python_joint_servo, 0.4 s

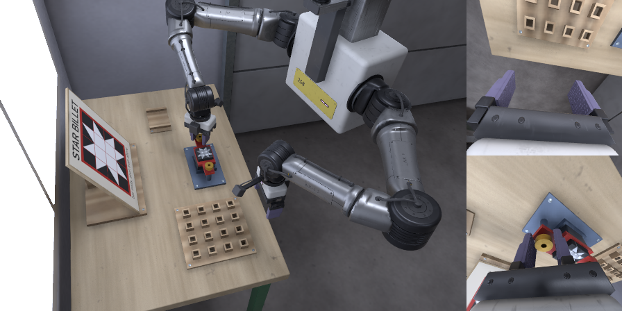R joints 99 36 -117 118 86 -67 -132, 433 -141 82, 0 0 -100, -55 84 0, 33. L joints 96 55 -101 127 90 -83 57, 411 227 158, 0 0 -100, -25 -97 0, 94. Torso joints 331. Camera 862 683 1034, -38 -55 -75, -86 51 7
right.servo_j([1.720, 0.630, -2.044, 2.065, 1.496, -1.176, -2.302])
right.gripper.move(0.033)
left.servo_j([1.675, 0.962, -1.754, 2.215, 1.564, -1.454, 0.993])
left.gripper.move(0.094)
torso.move(0.331)

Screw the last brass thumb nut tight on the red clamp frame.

right.servo_j([1.719, 0.630, -2.042, 2.063, 1.496, -1.179, -2.641])
right.gripper.move(0.022)
